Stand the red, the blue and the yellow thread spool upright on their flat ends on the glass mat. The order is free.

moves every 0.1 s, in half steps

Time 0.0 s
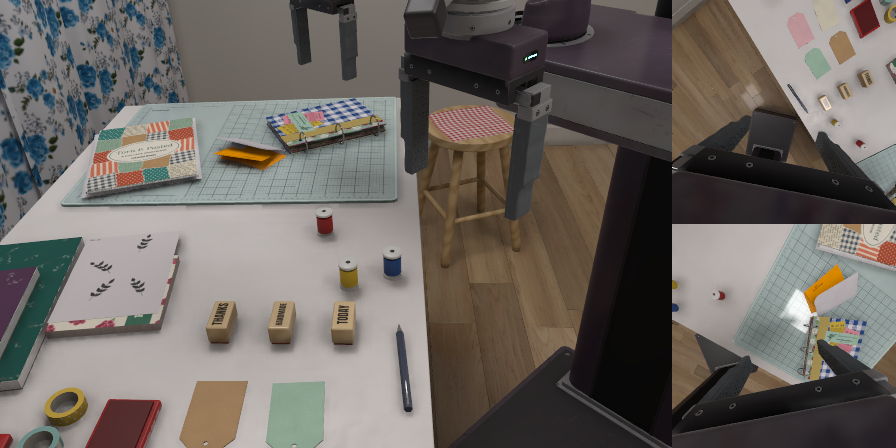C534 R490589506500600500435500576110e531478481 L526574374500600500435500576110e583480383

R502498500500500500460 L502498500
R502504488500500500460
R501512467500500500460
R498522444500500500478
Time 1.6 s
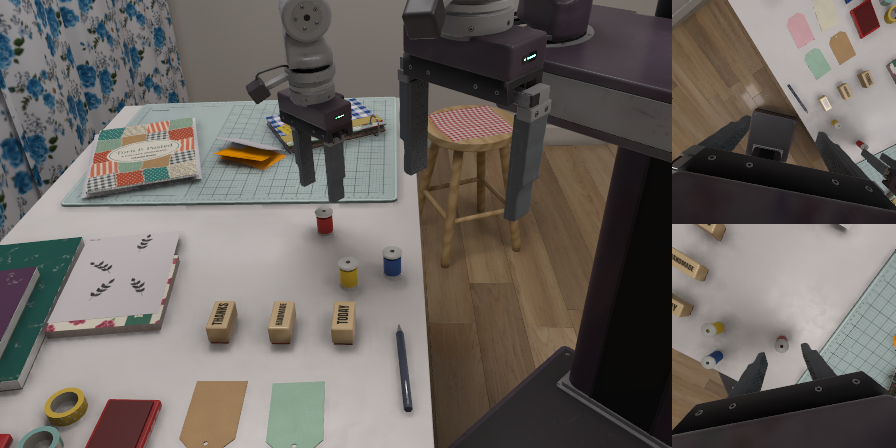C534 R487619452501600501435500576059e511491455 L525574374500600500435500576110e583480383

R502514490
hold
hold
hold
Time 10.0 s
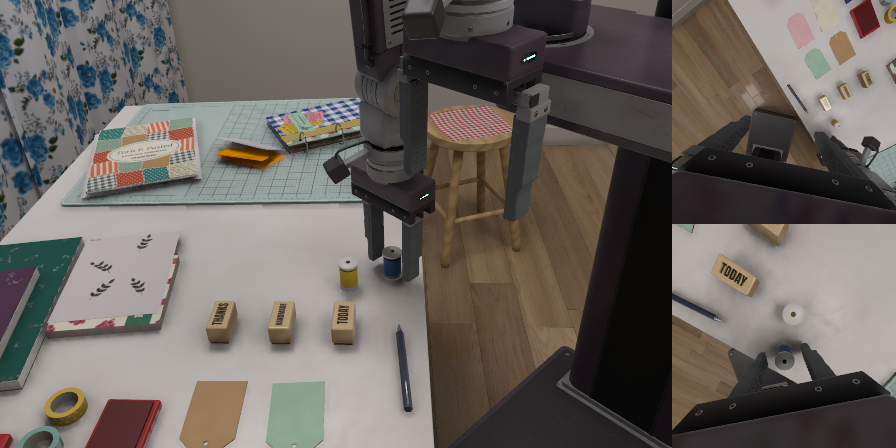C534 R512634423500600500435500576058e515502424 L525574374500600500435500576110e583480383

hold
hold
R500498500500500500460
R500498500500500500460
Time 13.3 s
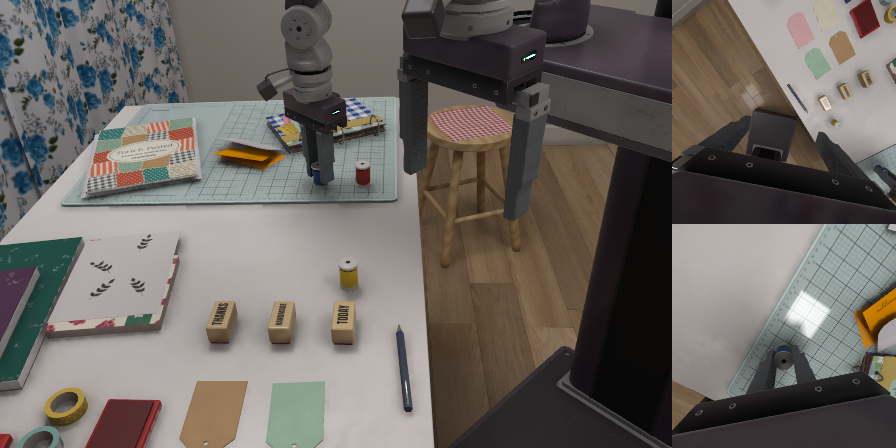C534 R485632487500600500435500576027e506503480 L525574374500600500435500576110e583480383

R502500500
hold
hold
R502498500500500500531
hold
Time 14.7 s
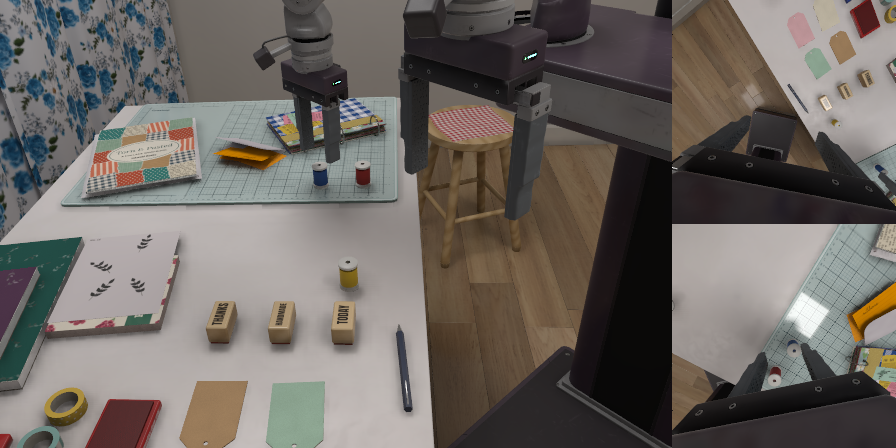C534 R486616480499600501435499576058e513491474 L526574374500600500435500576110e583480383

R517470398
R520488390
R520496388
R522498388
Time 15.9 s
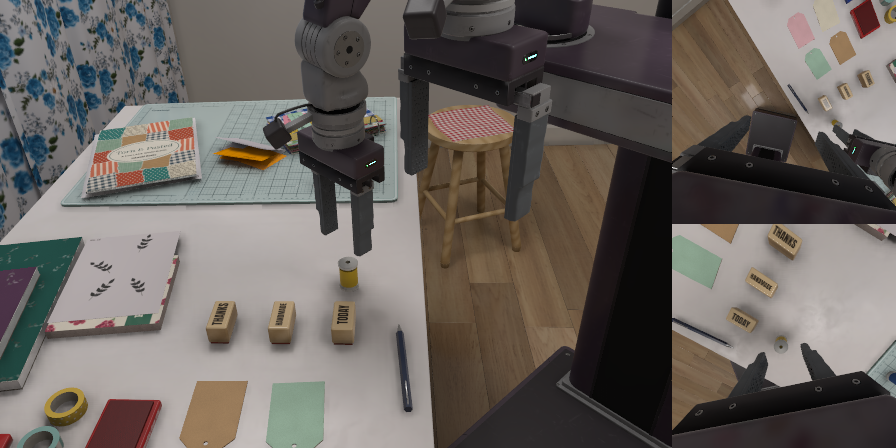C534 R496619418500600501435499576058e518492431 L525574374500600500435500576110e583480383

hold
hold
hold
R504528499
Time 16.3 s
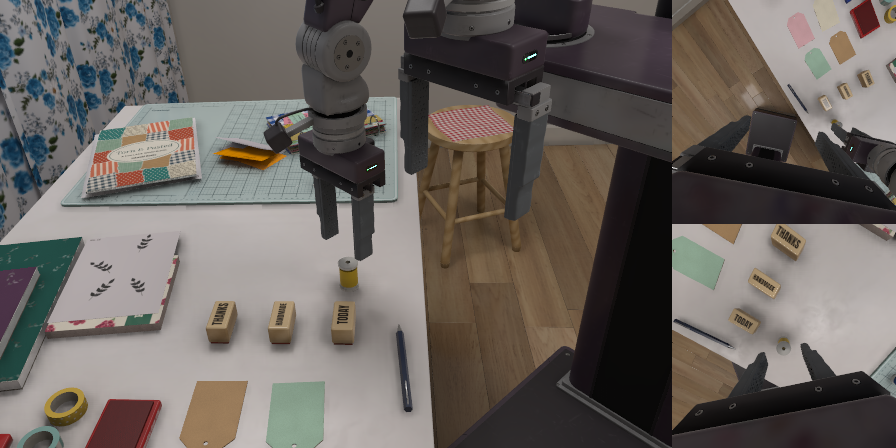C534 R496620418500600500435500576058e518493431 L525574374500600500435500576110e583480383

R504556499
R502566500
R500554498
R502530500
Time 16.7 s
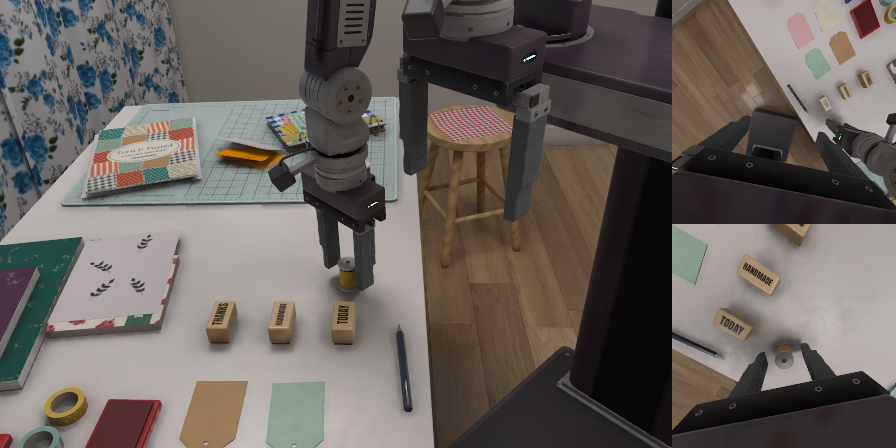C534 R496633417500600500435500576058e512503427 L525574374500600500435500576110e583480383

R504508499
hold
hold
R502498500500500500460
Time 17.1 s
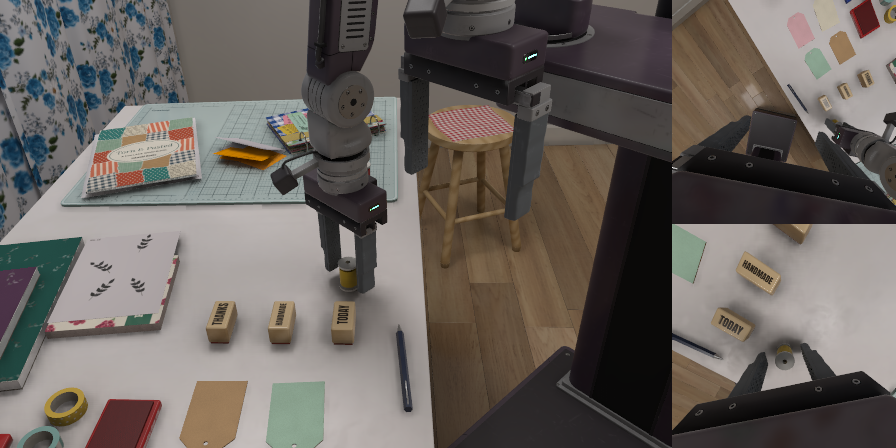C534 R496633417500600500435500576058e512504427 L525574374500600500435500576110e583480383

R500498502500500500460
R502498502500500500460
R502498500500500500460
hold
hold
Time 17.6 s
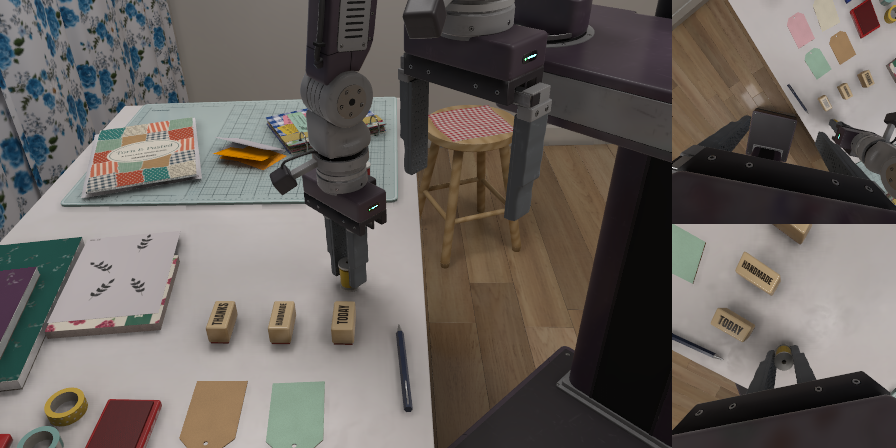C534 R496633417500600500435500576027e512504427 L525574374500600500435500576110e583480383

hold
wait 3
R501474504
R496448513
R484442543
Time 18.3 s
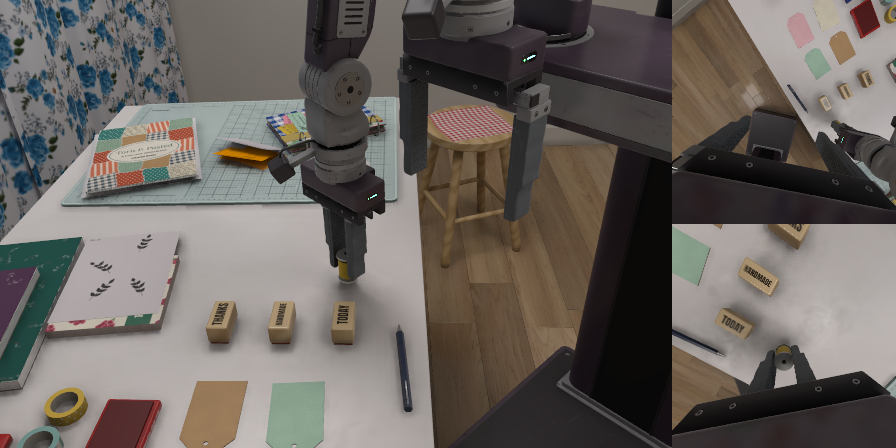C534 R495628418500600500435500576027e513500429 L525574374500600500435500576110e583480383

R473454575
R462472597
R457488604
R455496606
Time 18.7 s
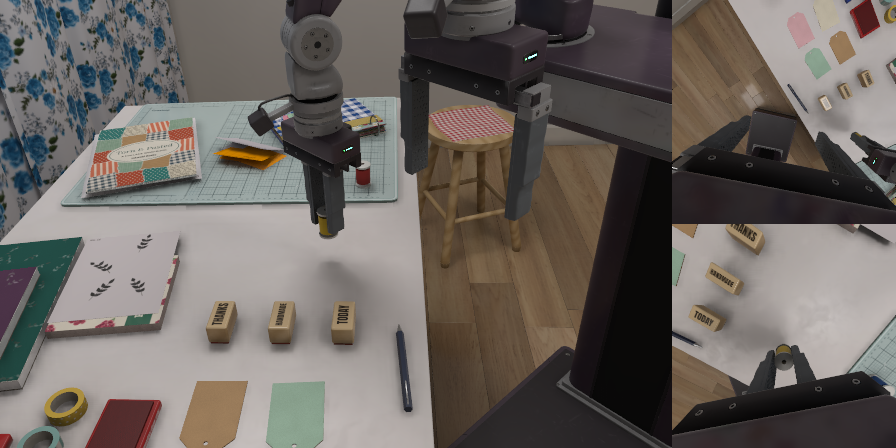C534 R488622437500600499435501576027e511494444 L525574374500600500435500576110e583480383

R457498608
R457498608
R459500607
R457500608
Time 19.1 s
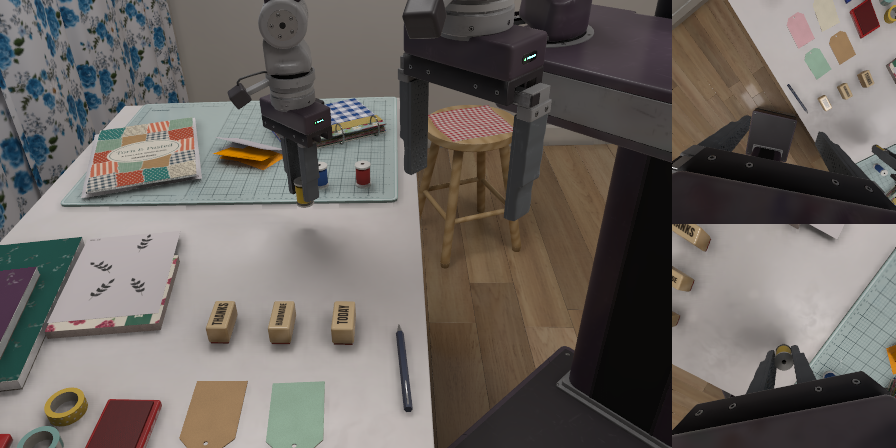C534 R479622459501600499435501576027e507496460 L525574374500600500435500576110e583480383

R457500606
R457502606
R459506601
R468518584
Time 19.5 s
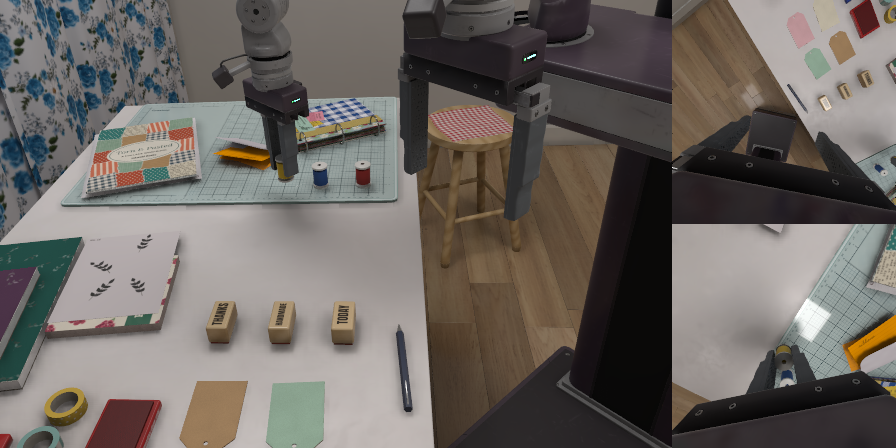C534 R469622481501600499435501576027e505502473 L525574374500600500435500576110e583480383

R479528560
R488522530
hold
hold
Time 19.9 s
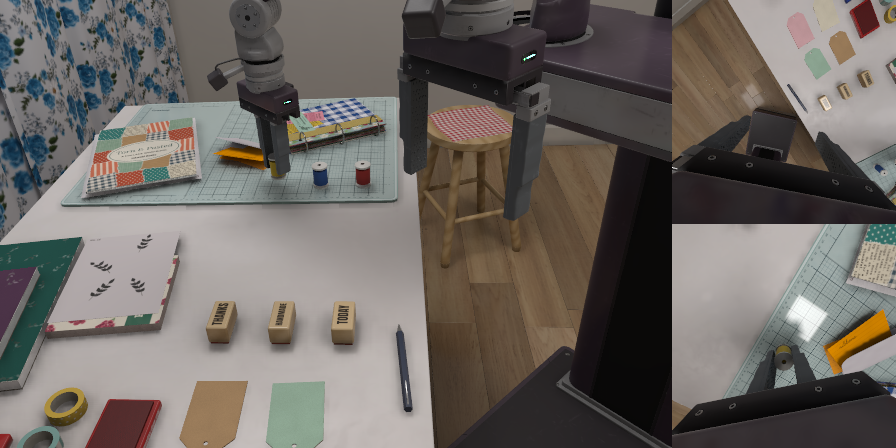C534 R466627489500600500435500576027e503507478 L525574374500600500435500576110e583480383

R504498499
hold
R502498502
hold
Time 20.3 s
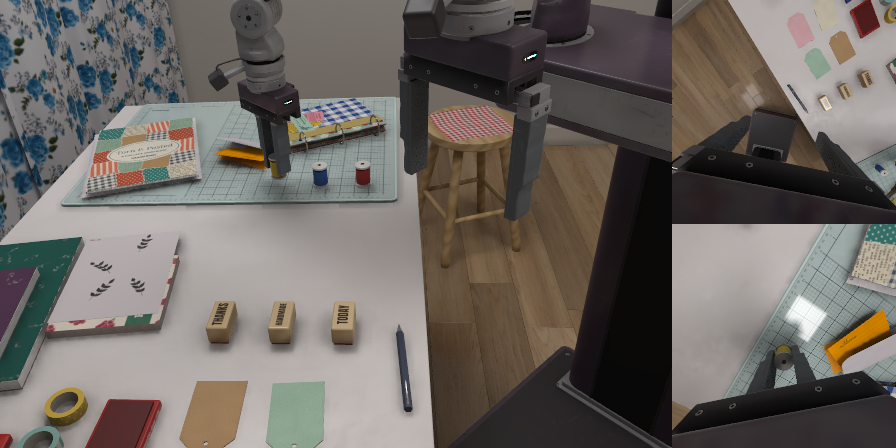C534 R466627489500600500435500576027e503507478 L525574374500600500435500576110e583480383

hold
hold
R502512500
R502524500
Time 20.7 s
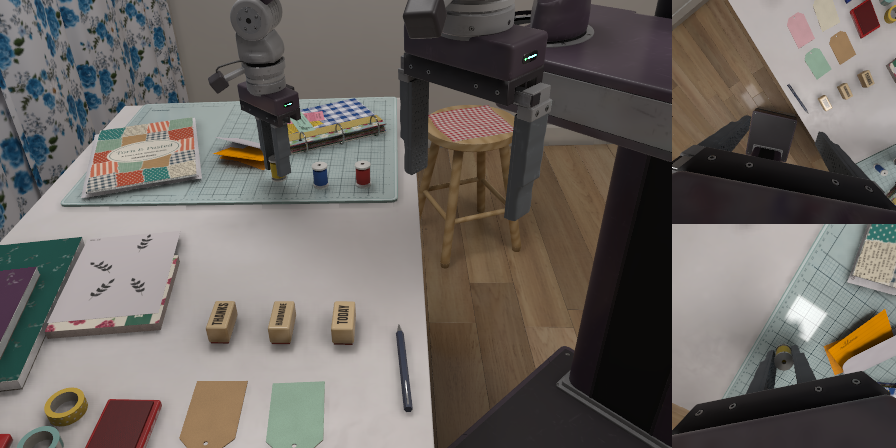C534 R466629489500600500435500576027e503508478 L525574374500600500435500576110e583480383

R502524500
R502516500
hold
R502500500
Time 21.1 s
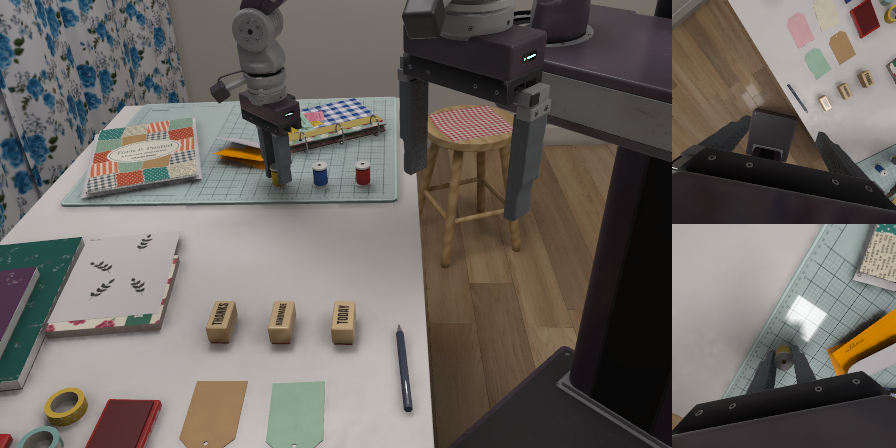C534 R466632489500600500435500576027e501511479 L525574374500600500435500576110e583480383

hold
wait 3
R502498500500500500531
hold
hold
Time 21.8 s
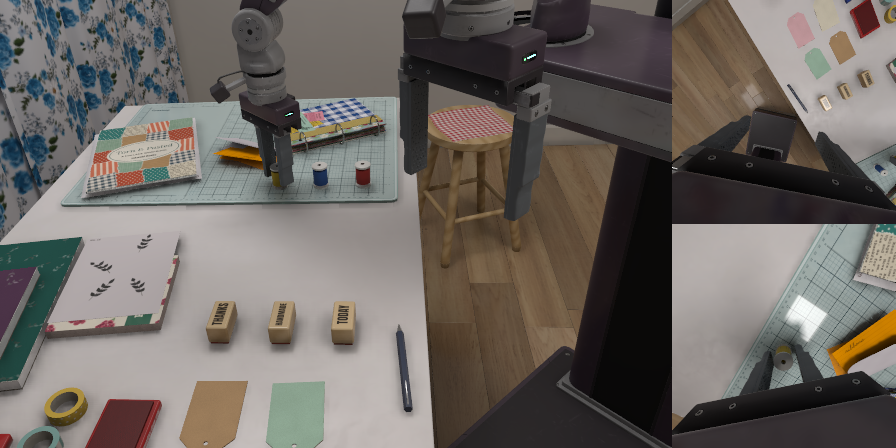C534 R466632489500600500435500576053e501511479 L525574374500600500435500576110e583480383

hold
R502498500
hold
R502484500
R502460500
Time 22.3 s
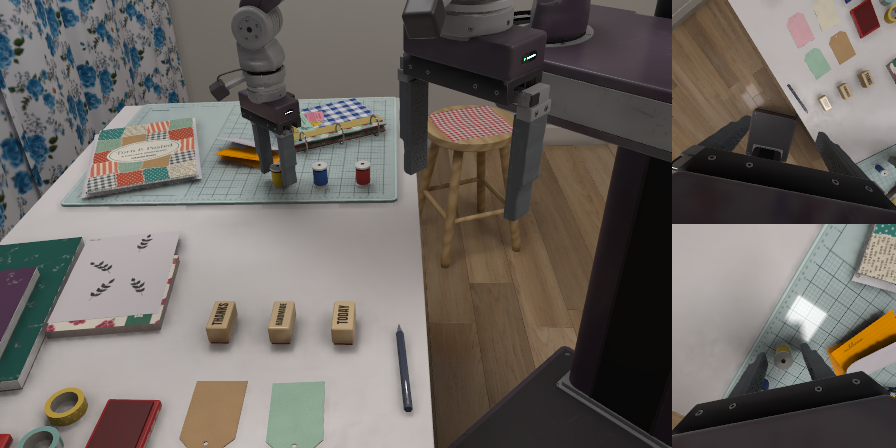C534 R466630489500600500435500576058e502511478 L525574374500600500435500576110e583480383

R502434500
R504418499
R504412499
R502412500
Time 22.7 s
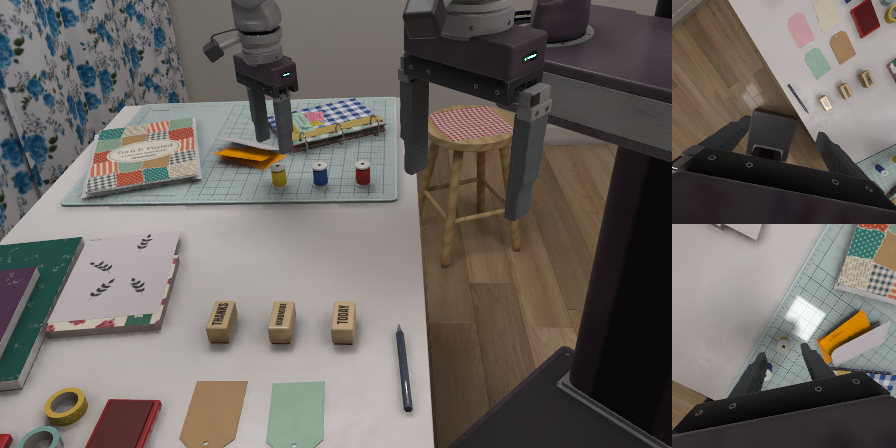C534 R466615489500600500435500576058e507499477 L525574374500600500435500576110e583480383

R502420500
R502432500
R502452500
R502476500
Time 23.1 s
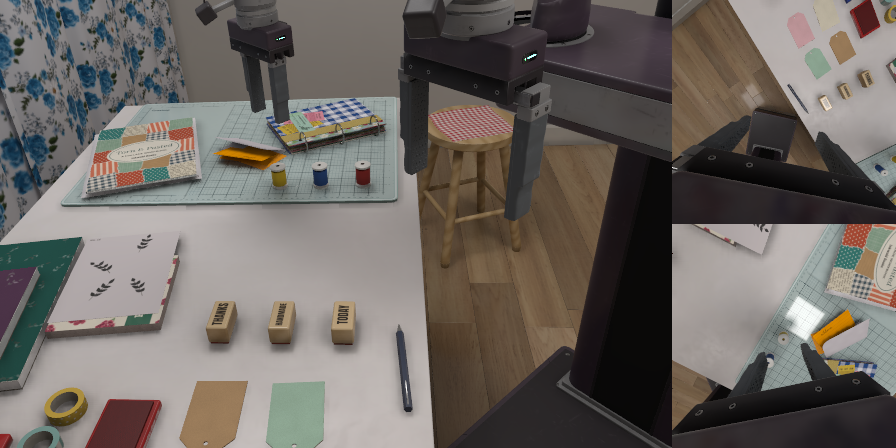C534 R466601489500600500435500576058e513491475 L525574374500600500435500576110e583481383

hold
hold
hold
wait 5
R504498497
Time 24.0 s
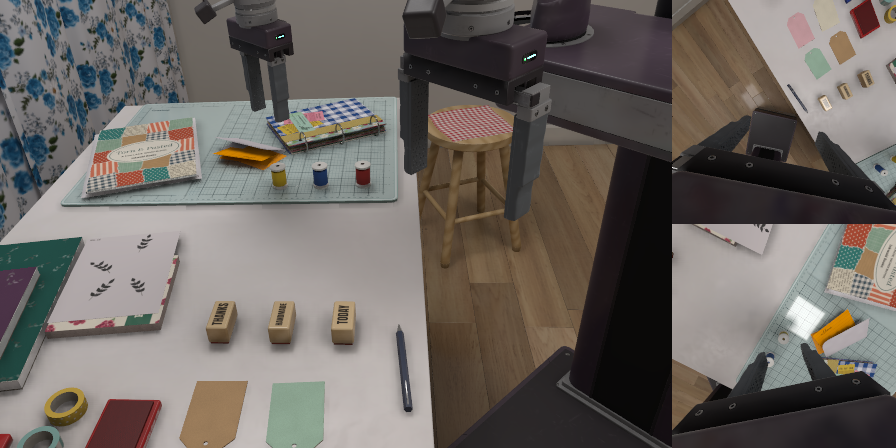C534 R466601489500600500435500576058e513491475 L525574374500600500435500576110e583480383

hold
hold
hold
hold
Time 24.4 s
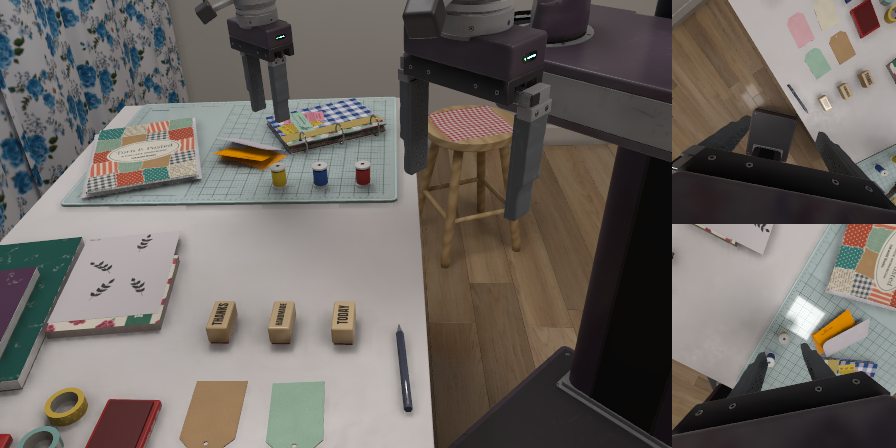C534 R466601488500600500435500576058e513491475 L525574374500600500435500576110e583480383

hold
hold
hold
hold
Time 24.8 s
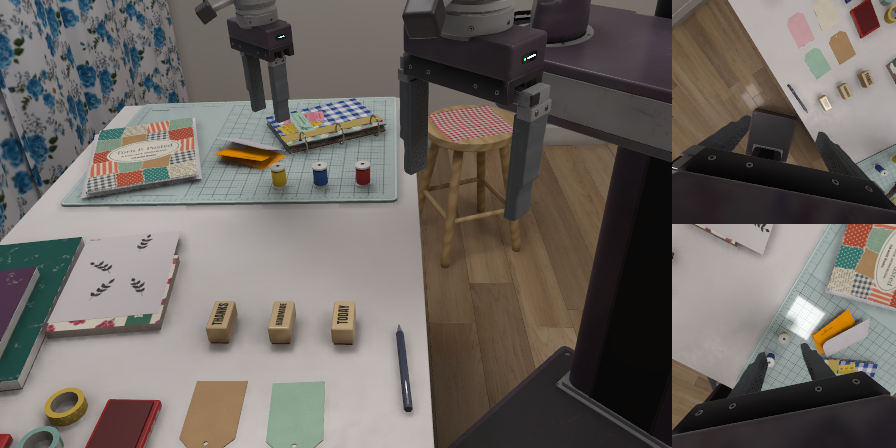C534 R466601488500600500435500576058e513491475 L525574374500600500435500576110e583480383

done
